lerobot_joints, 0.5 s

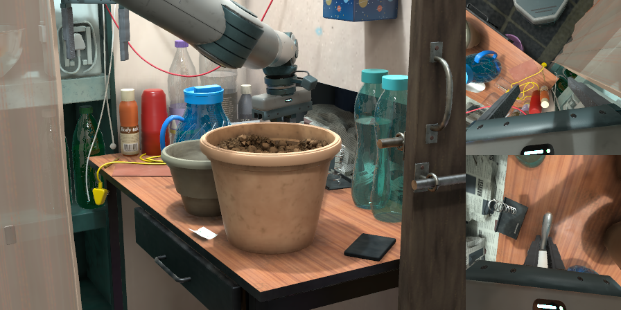R joints 44 44 -45 59 55 -80 -47, 656 -541 48, 3 -5 -100, -78 63 -6, 17. L joints 77 -1 -74 62 71 -97 60, 689 -77 277, 0 0 -100, 0 100 0, 128. Torso joints 780. Camera -933 -936 514, 92 30 -26, 31 -95 -1
{"right_j1.pos": 43.7, "right_j2.pos": 44.0, "right_j3.pos": -44.5, "right_j4.pos": 58.7, "right_j5.pos": 55.1, "right_j6.pos": -79.5, "right_j7.pos": -46.5, "right_grip.pos": 13, "left_j1.pos": 76.9, "left_j2.pos": -1.2, "left_j3.pos": -74.4, "left_j4.pos": 61.7, "left_j5.pos": 70.6, "left_j6.pos": -97.3, "left_j7.pos": 59.9, "left_grip.pos": 100, "t1.pos": 780.0}

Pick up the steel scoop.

{"right_j1.pos": 42.2, "right_j2.pos": 56.6, "right_j3.pos": -48.7, "right_j4.pos": 83.2, "right_j5.pos": 46.7, "right_j6.pos": -88.8, "right_j7.pos": -43.4, "right_grip.pos": 0, "left_j1.pos": 76.9, "left_j2.pos": -1.2, "left_j3.pos": -74.4, "left_j4.pos": 61.7, "left_j5.pos": 70.6, "left_j6.pos": -97.3, "left_j7.pos": 59.8, "left_grip.pos": 100, "t1.pos": 780.1}
